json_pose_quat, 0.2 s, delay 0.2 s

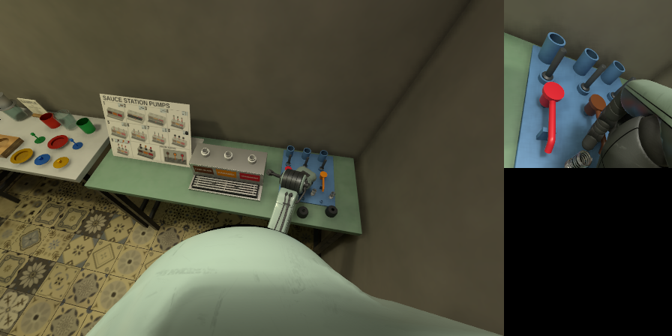R 506 -263 48, 0 1 -100, 67 -75 -1, 15, tips 20 32 149, 21 80 150, 8 52 89, -13 48 80. Base. Head -8 56. Camera 100 -10 845, 55 -8 -83, -14 -99 0
{"arm": {"position": [0.506, -0.263, 0.048], "rotation": [0.003, -0.934, -0.356, 0.001], "gripper": 0.015, "thumb": [0.020, 0.032, 0.149], "index": [0.021, 0.080, 0.150], "middle": [0.008, 0.052, 0.089], "ring": [-0.013, 0.048, 0.080]}, "base": [0.000, 0.000, 0.000], "head": [-0.141, 0.977]}

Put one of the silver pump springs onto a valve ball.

{"arm": {"gripper": 0.002, "thumb": [0.020, 0.042, 0.149], "index": [0.022, 0.070, 0.150]}}
